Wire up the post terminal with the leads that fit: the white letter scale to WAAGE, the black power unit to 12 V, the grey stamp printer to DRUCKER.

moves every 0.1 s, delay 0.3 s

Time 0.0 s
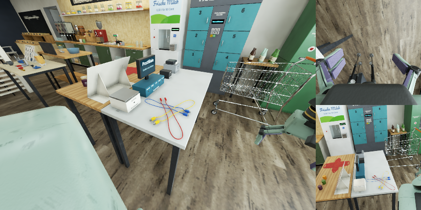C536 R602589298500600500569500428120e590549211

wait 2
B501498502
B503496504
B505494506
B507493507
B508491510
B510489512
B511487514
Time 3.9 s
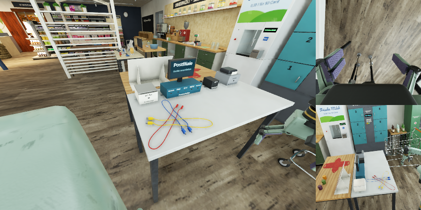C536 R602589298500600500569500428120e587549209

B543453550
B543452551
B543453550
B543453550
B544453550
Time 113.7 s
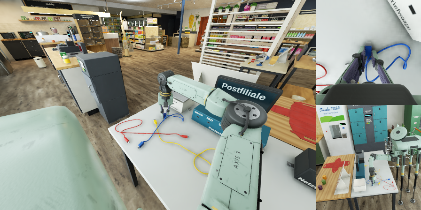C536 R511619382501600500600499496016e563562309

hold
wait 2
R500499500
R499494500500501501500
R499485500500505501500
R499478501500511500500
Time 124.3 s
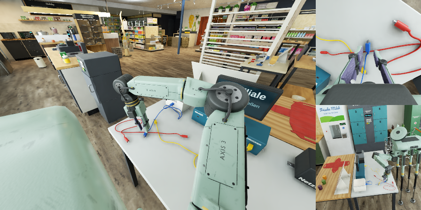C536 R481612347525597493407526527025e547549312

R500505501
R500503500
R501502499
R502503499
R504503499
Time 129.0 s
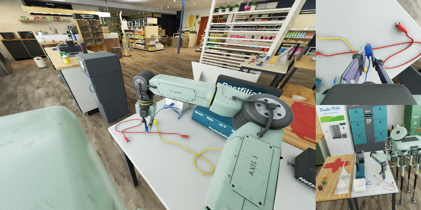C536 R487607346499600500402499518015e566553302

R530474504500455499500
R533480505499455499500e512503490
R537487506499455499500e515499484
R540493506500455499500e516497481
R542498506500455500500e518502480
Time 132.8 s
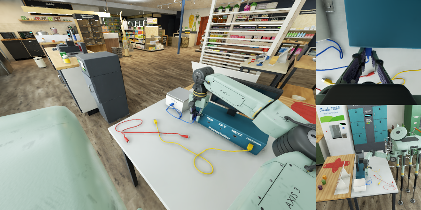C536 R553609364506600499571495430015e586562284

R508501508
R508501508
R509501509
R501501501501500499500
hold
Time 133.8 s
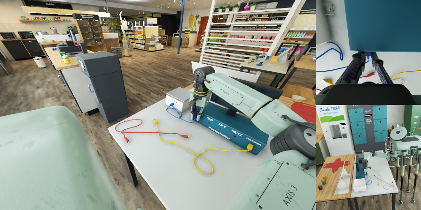C536 R555609365505600497571494430015e586562285

R500501500
hold
hold
R499500499
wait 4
R499500499499500501513
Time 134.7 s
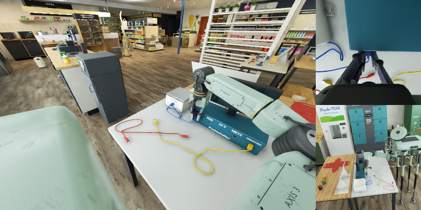C536 R555609365506600499571495430015e586561284

hold
R499500499500500500500
hold
hold
hold
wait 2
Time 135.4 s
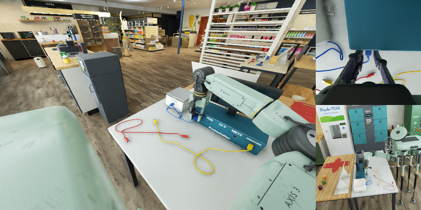C536 R554609365506600499571495430028e586562284

R500496500
R499491500500500501500
R499483499500500502500
R500476499500500502500
R500470498500501502500
R497467497501503503500
R491470490501509503500
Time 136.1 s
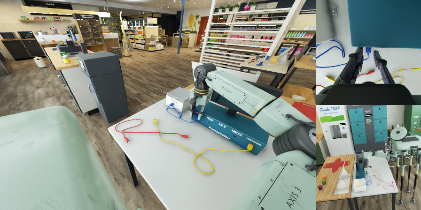C536 R554604365504600499571496430028e586560283

R485475484501517502503
R477487476500527501500
R471500469500536501505
R469515466500541501500
R471525466499542501500
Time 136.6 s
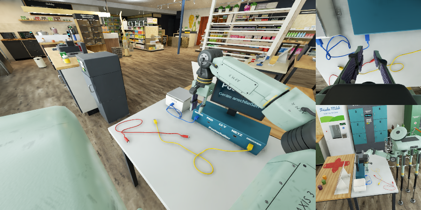C536 R550590360500600501558500419031e585553281

R477531471499537501500e507501486
R483533478499529501500e509513493
R489531486500519501500e510523500
R494524493500510500500e508519502
R497516497500505500500
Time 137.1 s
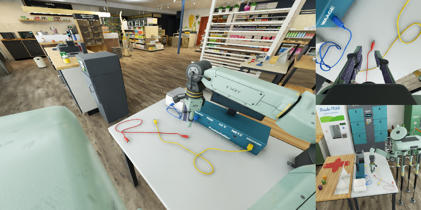C536 R537598345500600500500500400034e587549271

R499510499
hold
hold
R500500500
hold
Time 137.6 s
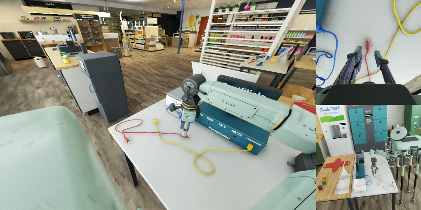C536 R533609341500600500480500402034e591556271

hold
R500507500500500500493
R501514500499501500500
R501517500
R500515501
R500513500
R500511500
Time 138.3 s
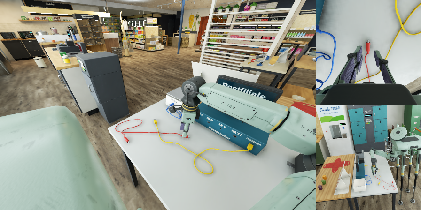C536 R534611341500600500480500402033e591557272

R500508500
R500505500
R500502500
hold
R500501500500501500473
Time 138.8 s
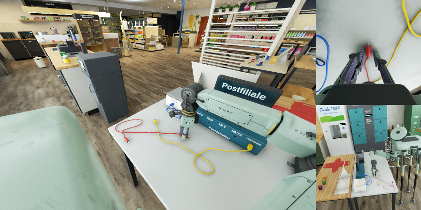C536 R534618341500600499479499402027e592560272

hold
R500501500500500500500
hold
hold
hold
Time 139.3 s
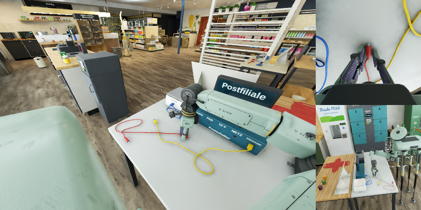C536 R534619341500600500479500402018e592560272

hold
hold
hold
hold
hold
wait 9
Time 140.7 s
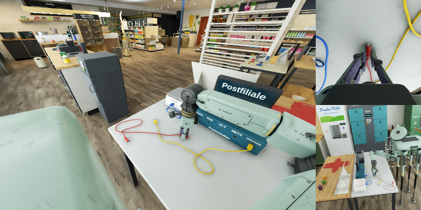C536 R534619341500600500479500402011e592560272

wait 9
R500496500
R501491500500499500500
R504482499500496500500
R508476497500491500500
R517470493500482500500
R527468489500473500500
R538475485500465500500
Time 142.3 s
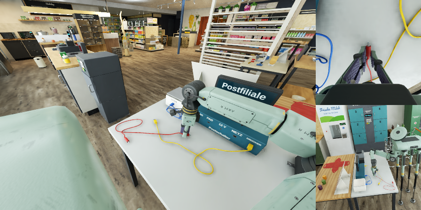C536 R535614341500600500483500402011e592559271

R547485482499460500500e513509466
R550499483499460500500e511507464
R548508487499464500500e508503467
R542514496500471499500e505502476
R534514504500481499500e503504489
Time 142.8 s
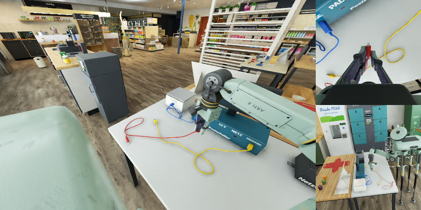C536 R552602334499600500537500407011e596560259

R525511509500490499500
R517508511
R510505510
R506503507
hold
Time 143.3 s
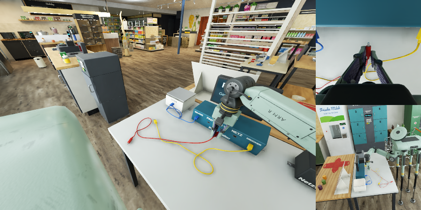C536 R571608334499600499569500428011e599563250

R501500501
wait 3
R501500500
R502500501501499500500
R503500503
R503500504501499499500
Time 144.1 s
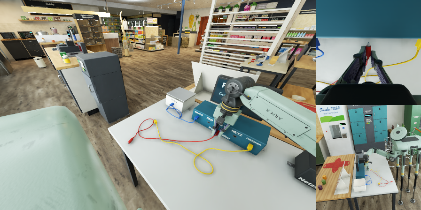C536 R573609337500600500569500428011e599564252

R503501504501499499500
R503501504501499499500
R504500504
R504500504
R504500504
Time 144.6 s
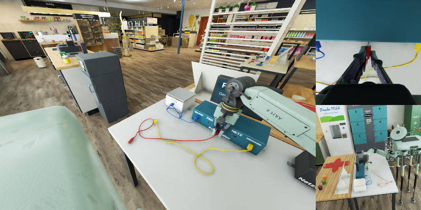C536 R574609338501600501570500429011e599564252

R504500504
R504500504
R504499504
R505499505
R506500506
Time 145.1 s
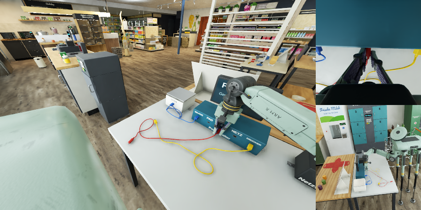C536 R576610340501600501570500429011e599564253

R507500506
R508500507
R507500506
R508500508
R500501501501500499500
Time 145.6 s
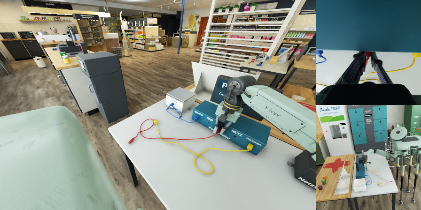C536 R578610341500600501571500429011e599565255

R500500500
hold
hold
R501500501
hold
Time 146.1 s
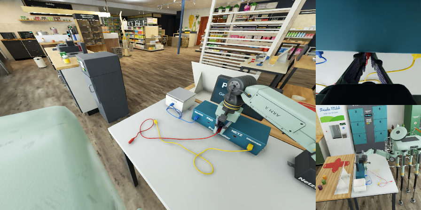C536 R577610341501600501571500429011e598564254

R501499500501500499500
R500499500
R499499499
hold
hold
R500500500
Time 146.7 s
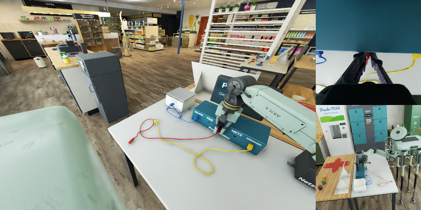C536 R577610341501600501571500429011e598565254

hold
hold
hold
R500500500500500500516
hold
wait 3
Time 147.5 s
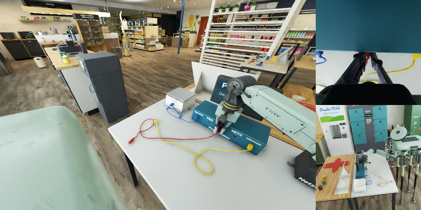C536 R577610341501600501571500429014e599565254

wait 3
R499496499
R498491498
R497485497500502501500
R494480494499506501500
R487477488499514501500
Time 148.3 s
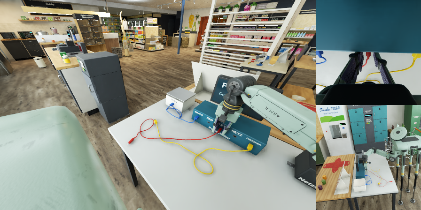C536 R577609341501600501571500429027e598564254

R479477483499522500503
R468481481500532500500
R458487483500539501500
R450494489500543501500e490477502
R445499496499545501500e491485515
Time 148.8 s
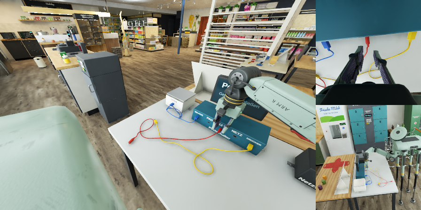C536 R572599336500600501556500417028e597558251

R443503501500545501500e493496527
R441504503500546501500e493501534
R441505504500546501500e491505540
R441505504500546501503e488506543
R442504504500546501500e485506544
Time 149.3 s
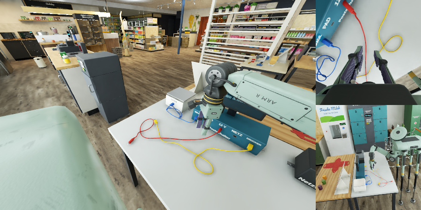C536 R547596332501600500485500401030e593549255

R441504503500546501500e479498542
R442504503500546500500e476498542
R442504504501546500500e473501544
R442504504501545501500e470507545
R442504504501545501500e466505543
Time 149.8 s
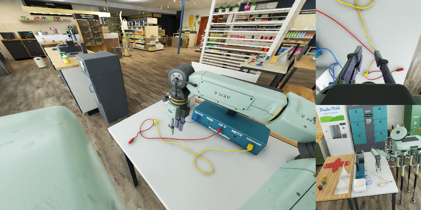C536 R516598334500600500418500443033e585550277

R443505503500544501503e463507542
R446506503500541501500e461501535
R454510502500534501500e467502527
R463512502501525500500e473508523
R473514501501515501500e481513519
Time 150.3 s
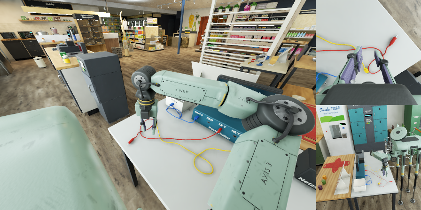C536 R486601335501600500402501520034e568551299

R482515500500507501500
R490512500
R495508500
R498504500
R499501500501500500500
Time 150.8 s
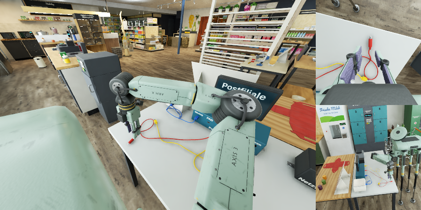C536 R469607336500600499417501556036e555554311

hold
hold
hold
R499509498500501500490
R498518496
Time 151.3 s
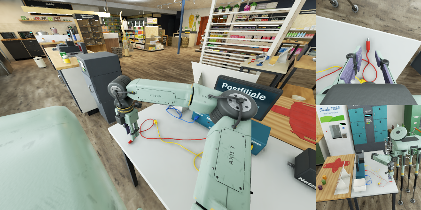C536 R467609336500600500417500556036e554555312

R499520497
R500517499
R500513500
R500511500
R500508500
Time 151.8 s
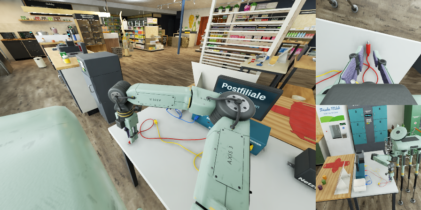C536 R467615335500600500418500557026e554557312

R500505500
hold
R500504500500500500490
R500504500500500500490
R500503500500500500490
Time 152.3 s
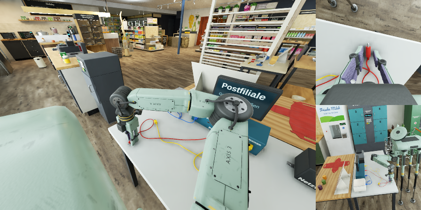C536 R467619335500600500418500557026e554559313

R500503500500501500477
R500503500
R500503500500500500500
hold
hold
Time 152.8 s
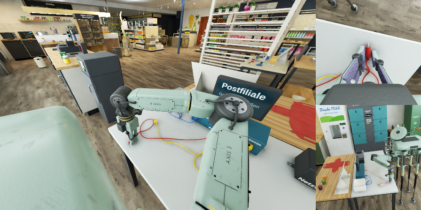C536 R467619335500600500418500557013e554559313

hold
hold
R500499500
R501494500
R505485498500497500500
R511477495500494500500
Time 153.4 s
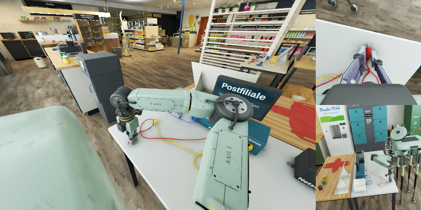C536 R467619335500600500418500557011e554559313

R521471490500488500500e518496487
R530468486500482500500
R539466482499476500500
R545467479499473499500
R549467479499471499500
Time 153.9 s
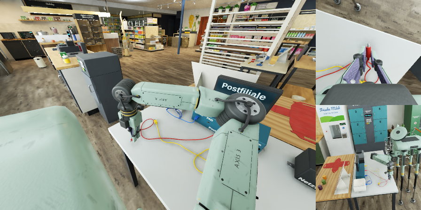C536 R473609332500600500411499547011e558556309

R552469480499471499500e536500463
R554476484499471499500e535495456
R556483489499471499500e533491449
R559490495499470499500e531495447
R562495500499471499500e526493444
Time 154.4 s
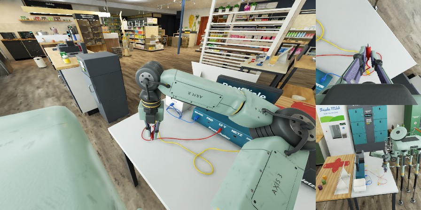C536 R494594323499600500400499505011e577557294

R564498503500471499500e523496444
R563500503500471499500e518499450
R563500499500470499500e514502452
R563500494500470499500e511500450
R560500487500471500500e507499449
